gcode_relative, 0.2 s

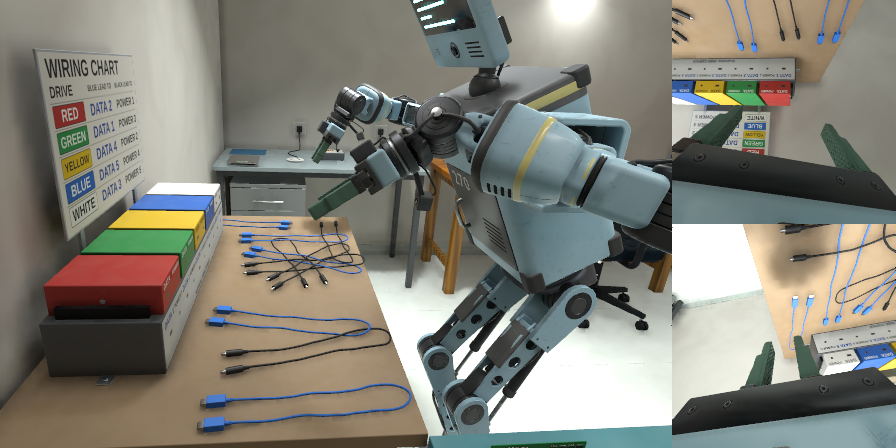R 455 -386 1012, 50 0 -87, -1 100 0, 28. L 534 361 1089, 80 -11 -59, 24 96 15, 110. Base. Camera 626 998 1288, -16 -93 -34, -99 16 5

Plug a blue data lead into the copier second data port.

T2 G91 G1 X-23.7 Y11.2 Z-28.3 A-2.6 B8.5 C5.2 S110.0
